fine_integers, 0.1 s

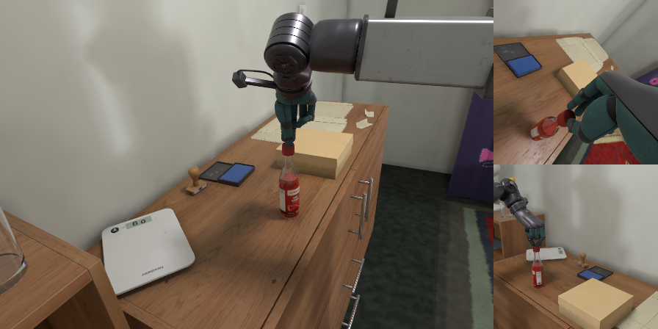R 500 465 199, 1 1 -100, 89 -45 0, 10, tips 11 35 121, 24 61 123, 7 58 121, -9 31 78, -19 32 70. Camera -62 679 457, 87 -18 -46, -25 -96 -9
50012,46483,19912,-26673,-16479,-204,954,1070,3522,12134,2392,6109,12260,651,5843,12068,-852,3105,7783,-1853,3185,7011

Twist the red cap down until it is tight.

49804,46539,18655,-27966,-14069,-135,1725,1970,3222,12334,2387,6165,12267,651,6843,12668,-862,3043,7719,-1818,3206,7049
